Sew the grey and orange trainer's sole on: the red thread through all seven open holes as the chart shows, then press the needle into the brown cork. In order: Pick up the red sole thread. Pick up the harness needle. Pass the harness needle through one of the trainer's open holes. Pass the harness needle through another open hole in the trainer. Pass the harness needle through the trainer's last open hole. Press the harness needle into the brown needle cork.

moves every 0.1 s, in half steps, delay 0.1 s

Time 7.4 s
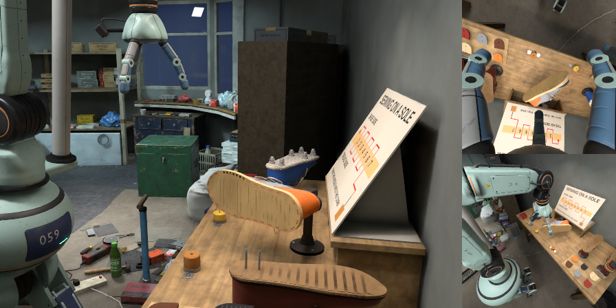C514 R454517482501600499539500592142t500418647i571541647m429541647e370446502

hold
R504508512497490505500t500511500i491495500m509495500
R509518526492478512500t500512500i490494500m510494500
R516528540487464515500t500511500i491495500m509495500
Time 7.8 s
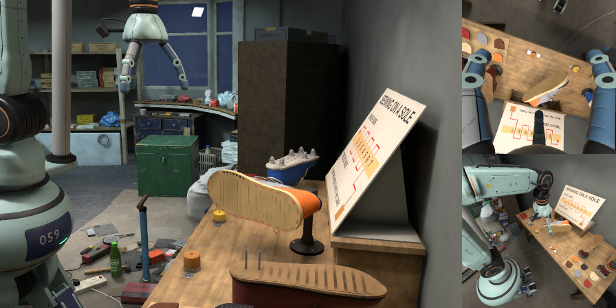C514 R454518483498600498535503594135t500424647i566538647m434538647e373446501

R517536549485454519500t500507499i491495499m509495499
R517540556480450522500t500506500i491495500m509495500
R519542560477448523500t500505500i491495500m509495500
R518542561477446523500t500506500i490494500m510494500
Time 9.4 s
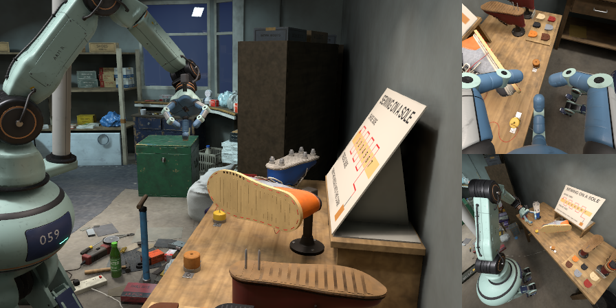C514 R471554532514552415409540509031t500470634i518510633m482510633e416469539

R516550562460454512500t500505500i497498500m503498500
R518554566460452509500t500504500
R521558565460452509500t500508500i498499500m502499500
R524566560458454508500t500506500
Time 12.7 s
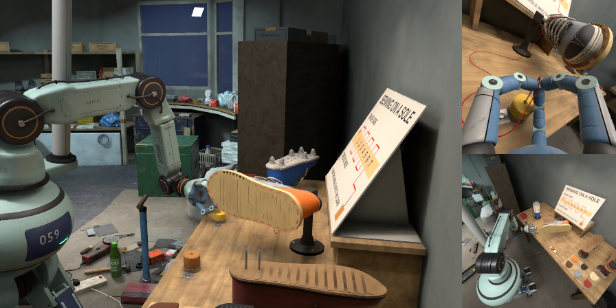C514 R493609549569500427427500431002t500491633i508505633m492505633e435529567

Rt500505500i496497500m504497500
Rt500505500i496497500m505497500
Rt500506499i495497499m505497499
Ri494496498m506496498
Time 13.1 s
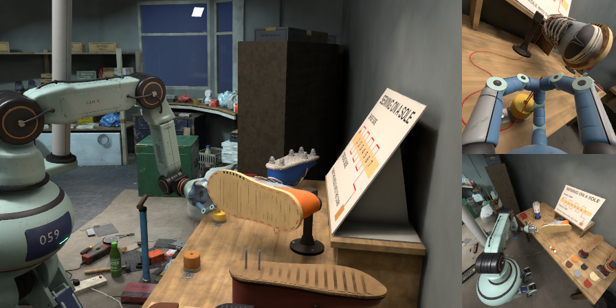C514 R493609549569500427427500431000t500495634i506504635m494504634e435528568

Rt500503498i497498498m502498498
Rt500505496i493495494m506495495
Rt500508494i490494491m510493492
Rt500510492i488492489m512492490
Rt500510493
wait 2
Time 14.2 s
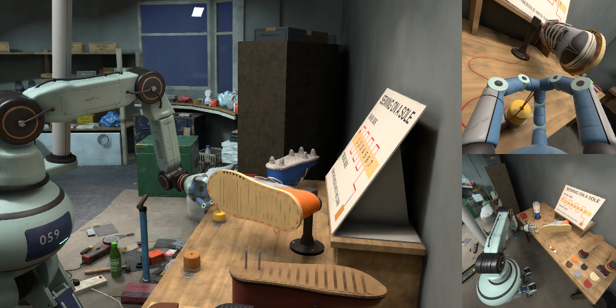C514 R493602549568501427427503432000t500495634i506504635m495504634e434522566

R504444501529514479500t500508494i491494492m509494493
R507446500546522466500t500506496i493495494m506495495
R511448498552526460500
R512448496555528460500
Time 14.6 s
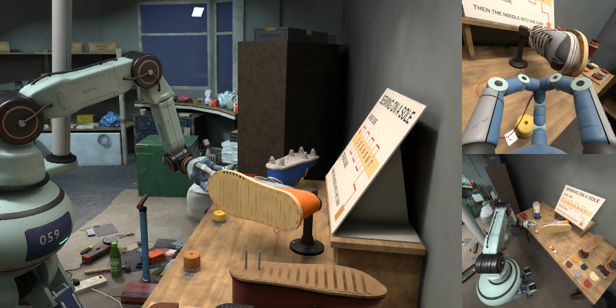C514 R495590548559510420423538449000t500495634i506504635m495504634e433510563

R513452495553528459500
R516452494551530458500
R519454494548532458500m507495495
R520454492548532458500m506495495
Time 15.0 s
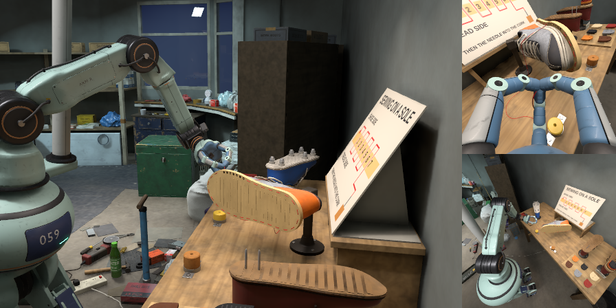C514 R497580547546526415434574487000t500495634i506504635m495504634e432499557

R520456492548534458500m507495495
R521456490547536457500t500507495i492495493m508494494
R522458489546538459500t500506496i493495494m507495495
R524458490545538460500t500507495i492495493m508494494
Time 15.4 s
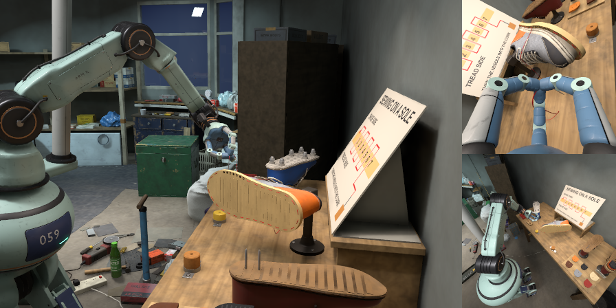C514 R502571545534544417464588531000t500495634i506504635m495504634e431490550

R524458490543538459500t500508494i491494492m509494493
R524458490543540459500i490494492
R524460487542542461500t500509494i489493491m510493492
R524460487542544461500t500510493i488493490m511492491
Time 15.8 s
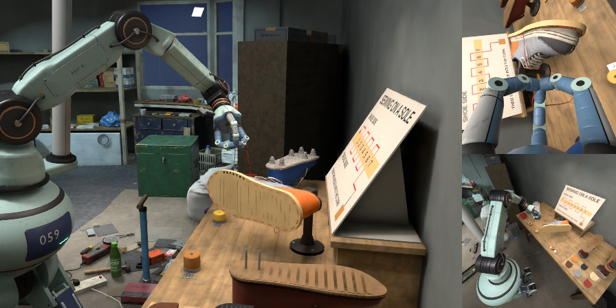C514 R507562542526561425506577564000t500495634i506504635m495504634e430484543

R525460485541544462500
R526460484541546462500
R527462482539548464500
R529466479538550466500
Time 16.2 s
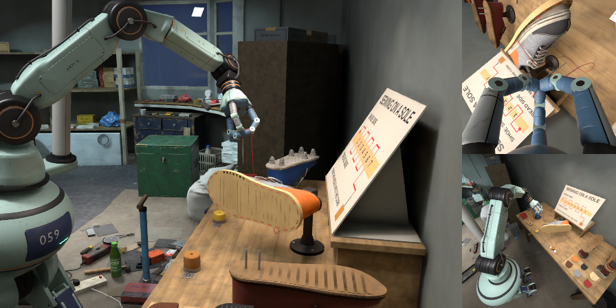C514 R512554539521575437549547573000t500495634i506504635m495504634e430478535

R531470476536552466500
R533474474534552468500
R532478471536554469500
R533484467535556471500
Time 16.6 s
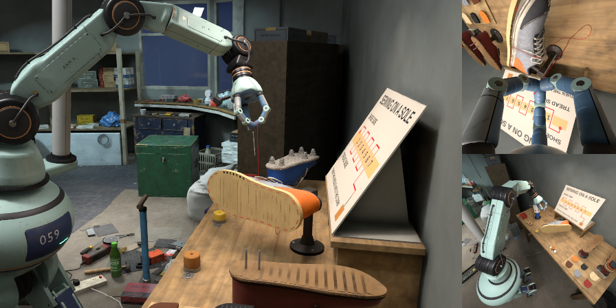C514 R519549534519586452583512554000t500495634i506504635m495504634e431476528

R535492463534556472500
R533502462533556477500
R532512461532560478500
R525526464531562483500
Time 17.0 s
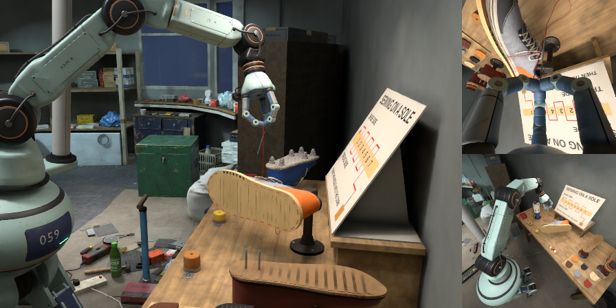C514 R526549526517593466598486512000t500495634i506504635m495504634e434478521

R517538468531562487500
R509546472531564490500
R503550478529564493500
R498554482527566497500
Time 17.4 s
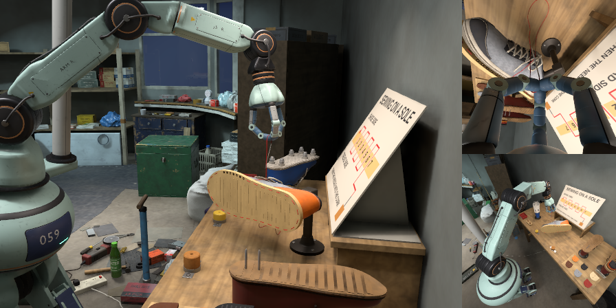C514 R528559520512598481590482460000t500495634i506504635m495504634e438481515

R495556487524560500500
R492556487522552500500
R490556490513530502500
R491548492504510501500
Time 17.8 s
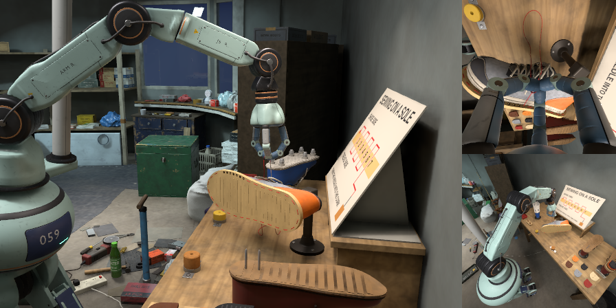C514 R527571518507600493569490429000t500495634i506504635m495504634e441484511

R495530497t500508495i491494493m508494494
Rt500506496i493495494m506495495
hold
hold
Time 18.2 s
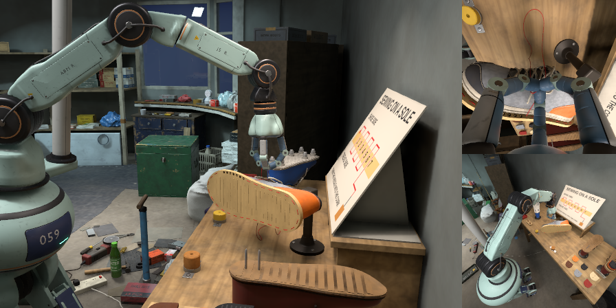C514 R526575517507600493569490428000t500495634i506504635m495504634e441485510

R500500500
hold
hold
hold
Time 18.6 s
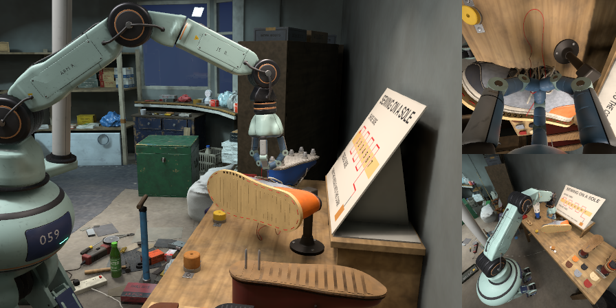C514 R526575517507600493569490428000t500495634i506504635m495504634e441484510

hold
hold
hold
hold
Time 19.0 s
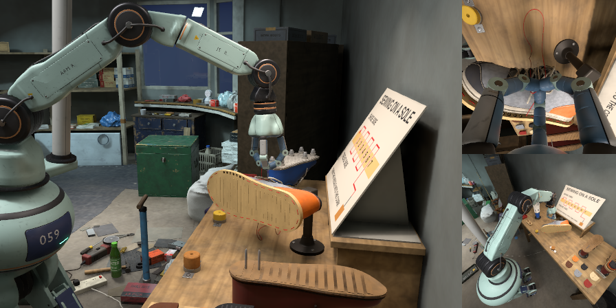C514 R526575517507600493569490428000t500495634i506504635m495504634e441484510

hold
hold
hold
hold
hold
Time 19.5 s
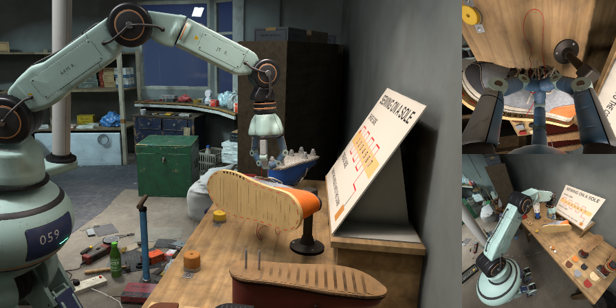C514 R526575517507600493569490428000t500495634i506504635m495504634e441484510

R502486501
R505468506
R506452516
R505444528500496500500
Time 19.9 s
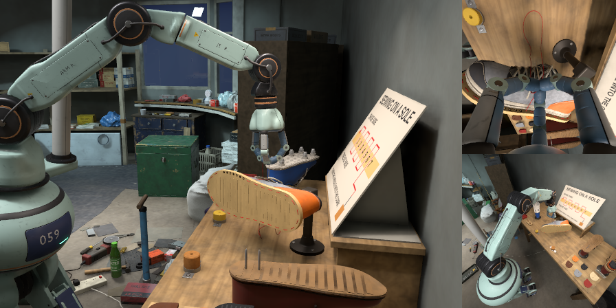C514 R527569519507600493569490428000t500495634i506504635m495504634e440483511

R504448544498478496500
R497464557495460494500
R493480566493452495500
R491494569493448495500
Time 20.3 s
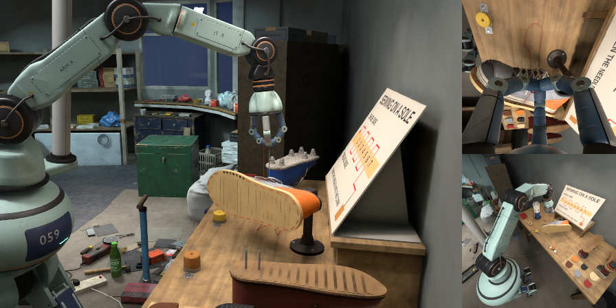C514 R527560531512599492584486448000t500495634i506504635m495504634e437480516

R485506567492448497500m507495495
R474510565492448502500m506495495
R463516557491446506500
R454522546490448508500
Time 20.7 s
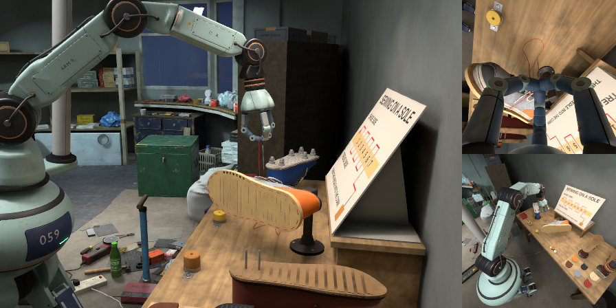C514 R521563545515599491598484487000t500495634i506504635m495504634e434478522

R446528533489450509500m507495495
R438530523488450511500m506495495
R435532516489448512500
R437534514488450514500
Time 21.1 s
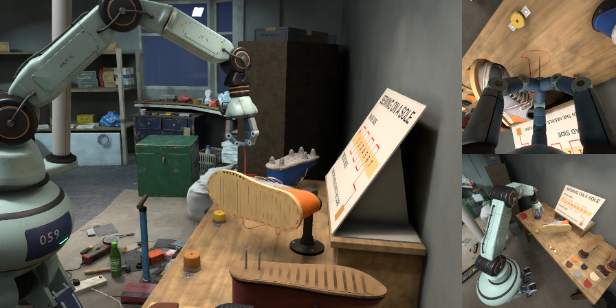C514 R509569551512599487596492526000t500495634i506504635m495504634e429474525

R440542509488450514500
R447548507490450515500
R458550500490458515500
R470548498491466513500i492495494m507494495
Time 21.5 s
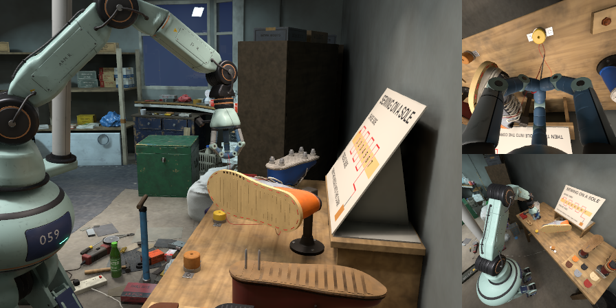C514 R498578552508598483583503556000t500495634i506504635m495504634e427473527

R481542496494480508500i493495494m506495495
R487536494498492506500
R490534490
R491530492500500500500
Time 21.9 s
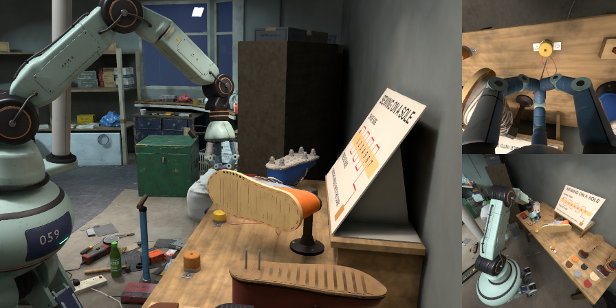C514 R493588550504598480574511566000t500495634i506504635m495504634e430476529

R495518497
hold
hold
R500500500
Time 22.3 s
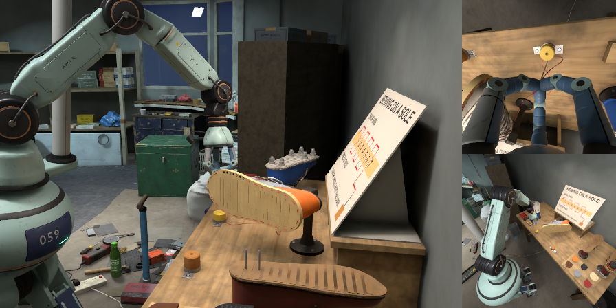C514 R493590550504598480574510566000t500495634i506504635m495504634e430476529

hold
hold
hold
hold
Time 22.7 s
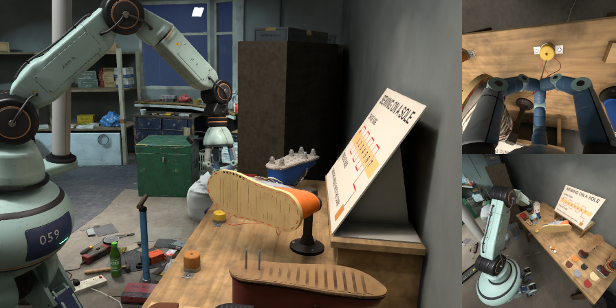C514 R493590550504598480574510566000t500495634i506504635m495504634e430476529

hold
hold
hold
hold
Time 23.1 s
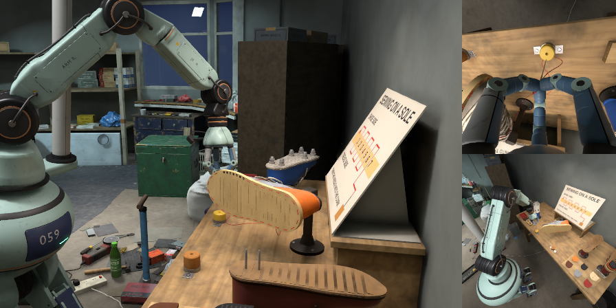C514 R493590550504598480574510566000t500495634i506504635m495504634e430476529

hold
hold
hold
R501508498
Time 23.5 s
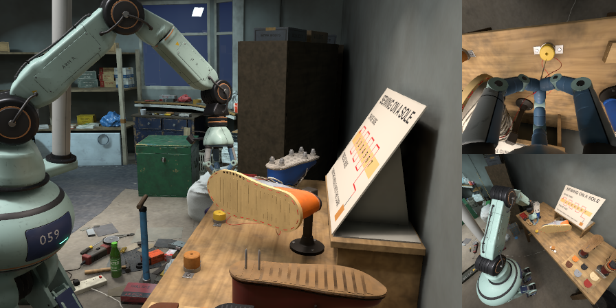C514 R493590550504598480574510566000t500495634i506504635m495504634e430476529

R499514497
R499516497
R499516497
R498516499
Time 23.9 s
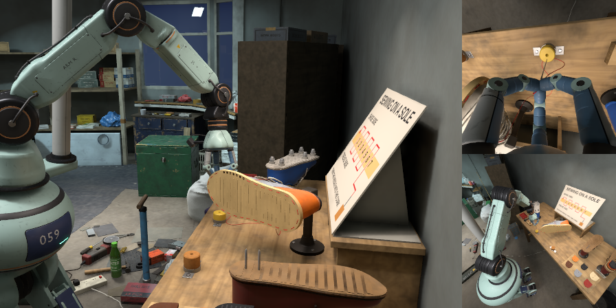C514 R493594549504598480574510566000t500495634i506504635m495504634e432478529

R500516500
R500516500
R500516500
R500516500
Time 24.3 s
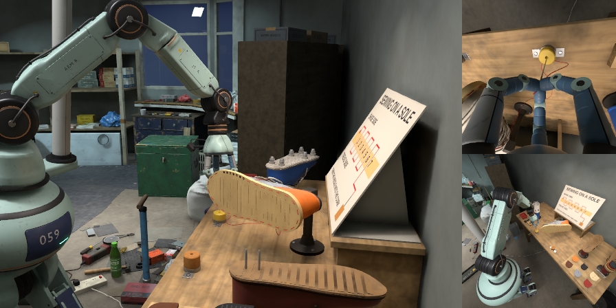C514 R493597549504598480574510566000t500495634i506504635m495504634e433480530

R501516498
R501516498
R500516500
R502516501
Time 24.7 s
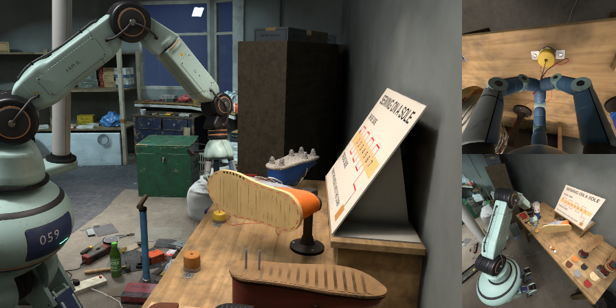C514 R493600549504598480574510566000t500495634i506504635m495504634e434481530

R502516501
R501510498
hold
hold
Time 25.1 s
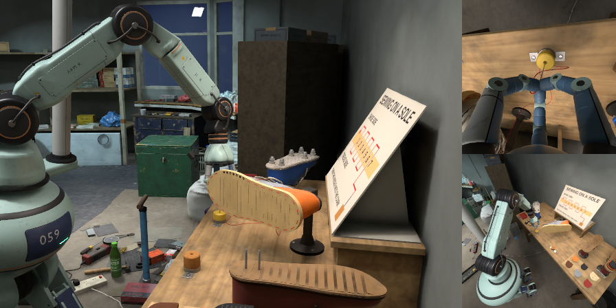C514 R493603549504598480574510566000t500495634i506504635m495504634e435483531

hold
hold
hold
hold
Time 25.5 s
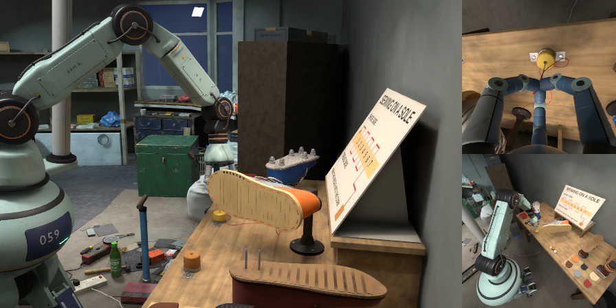C514 R493603549504598480574510566000t500495634i506504635m495504634e435483531

hold
hold
hold
hold
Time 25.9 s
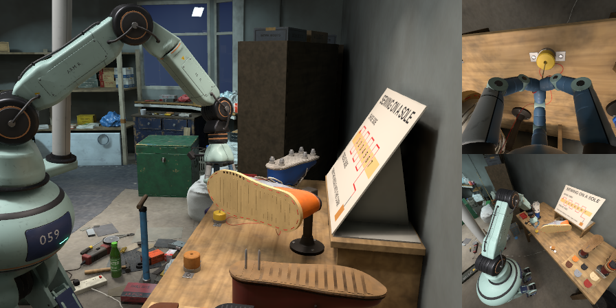C514 R493603549504598480574510566000t500495634i506504635m495504634e435483531

hold
hold
hold
hold
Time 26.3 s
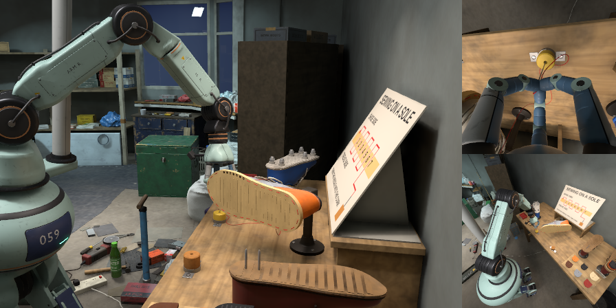C514 R493603549504598480574510566000t500495634i506504635m495504634e435483531

hold
hold
hold
hold
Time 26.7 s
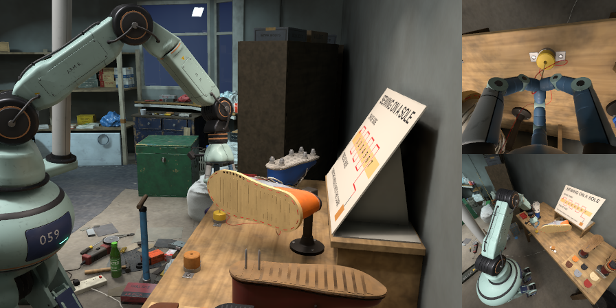C514 R493603549504598480574510566000t500495634i506504635m495504634e435483531

hold
hold
hold
hold
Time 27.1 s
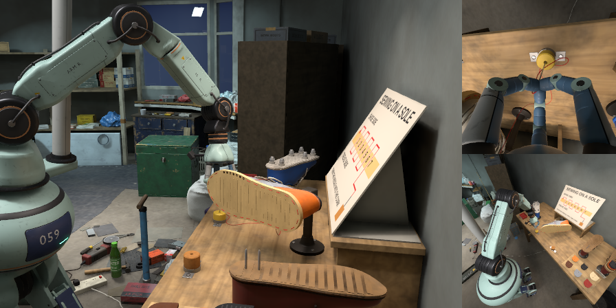C514 R493603549504598480574510566000t500495634i506504635m495504634e435483531

hold
hold
hold
hold
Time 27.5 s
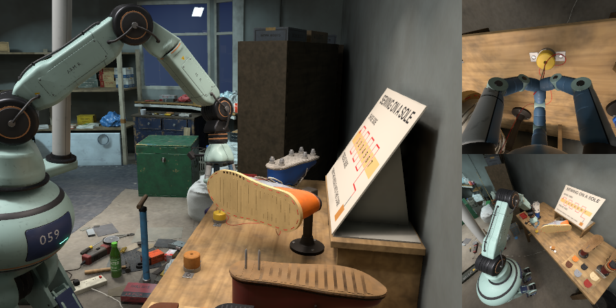C514 R493603549504598480574510566000t500495634i506504635m495504634e435483531

hold
hold
hold
hold
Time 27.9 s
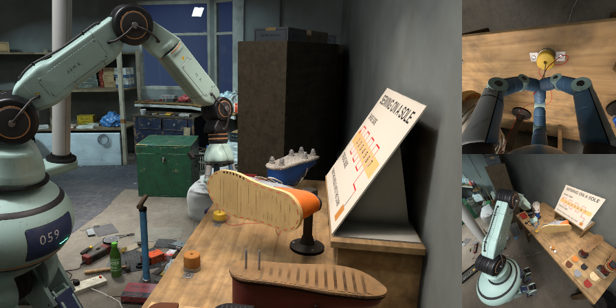C514 R493603549504598480574510566000t500495634i506504635m495504634e435483531

hold
hold
hold
hold
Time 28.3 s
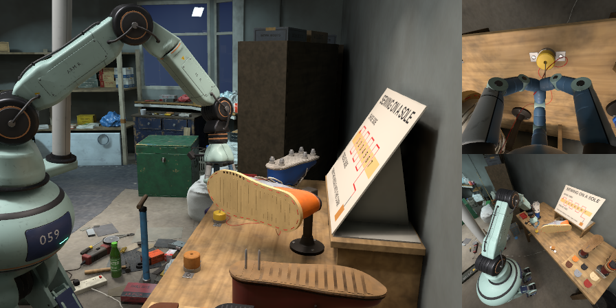C514 R493603549504598480574510566000t500495634i506504635m495504634e435483531

hold
hold
hold
hold
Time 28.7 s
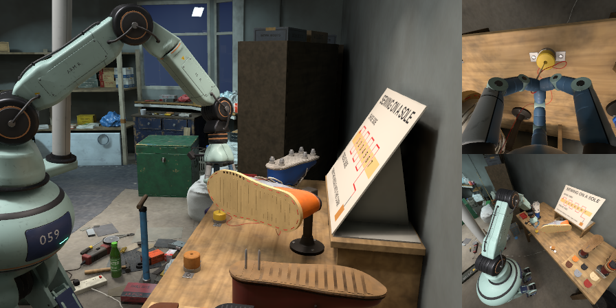C514 R493603549504598480574510566000t500495634i506504635m495504634e435483531

hold
hold
hold
hold
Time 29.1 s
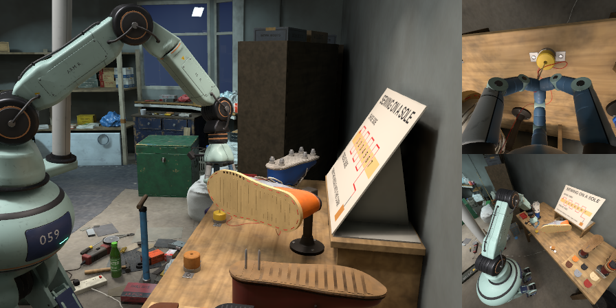C514 R493603549504598480574510566000t500495634i506504635m495505634e435483531

hold
hold
hold
hold
